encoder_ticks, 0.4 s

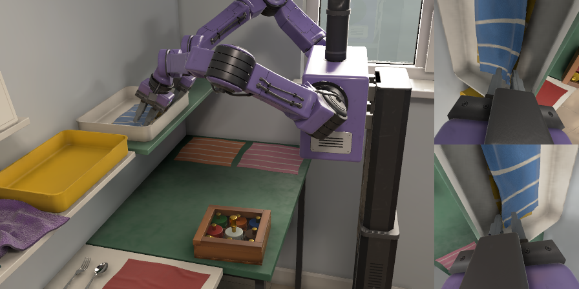R joints 138 10 48 94 -54 -63 1, 582 -36 1164, 50 -3 -87, 86 -5 50, 22. L joints 132 36 54 102 -66 -68 -13, 596 147 1166, 51 -4 -86, -86 6 -51, 22. Torso joints 837. Base. Camera 25 1445 1709, 23 -88 -41, -97 -24 -3
3622,2161,2597,3115,1438,1326,2057,22,3554,2457,2660,3210,1295,1275,1898,22,837,0,0,2048

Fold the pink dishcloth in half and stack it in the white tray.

3653,2172,2607,3131,1466,1304,2057,22,3588,2469,2664,3230,1325,1250,1902,22,837,0,0,2048
